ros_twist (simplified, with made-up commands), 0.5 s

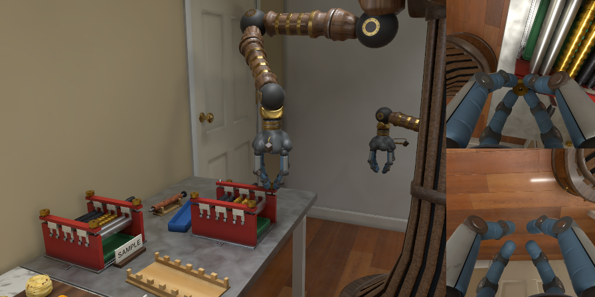R 421 -357 725, 0 -1 -100, 32 95 -1, 31, tips 0 -25 178, 26 0 179, 0 26 178, -26 0 179. L 205 580 909, 0 0 -100, 2 100 0, 20, tips 0 19 180, 20 0 180, -1 -20 180, -20 1 179. Base. Camera -685 1362 1309, 81 -54 -23, -56 -83 -3

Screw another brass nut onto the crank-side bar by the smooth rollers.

right_twist: {linear: {x: 0.000, y: 0.000, z: 0.000}, angular: {x: 0.00, y: 0.00, z: 0.00}}
right_gripper: {position: 0.031}
right_thumb: {thumb_x: 0.000, thumb_y: 0.000, thumb_z: 0.000}
right_index: {index_x: 0.000, index_y: 0.000, index_z: 0.000}
right_middle: {middle_x: 0.000, middle_y: 0.000, middle_z: 0.000}
right_ring: {ring_x: 0.000, ring_y: 0.000, ring_z: 0.000}
left_twist: {linear: {x: 0.001, y: -0.001, z: 0.000}, angular: {x: 0.00, y: 0.00, z: -2.00}}
left_gripper: {position: 0.004}
left_thumb: {thumb_x: 0.000, thumb_y: -0.010, thumb_z: -0.007}
left_index: {index_x: -0.015, index_y: 0.001, index_z: -0.010}
left_middle: {middle_x: 0.000, middle_y: 0.015, middle_z: -0.008}
left_ring: {ring_x: 0.016, ring_y: 0.000, ring_z: -0.009}
cmd_vel: {linear: {x: 0.000, y: 0.000}, angular: {z: 0.000}}
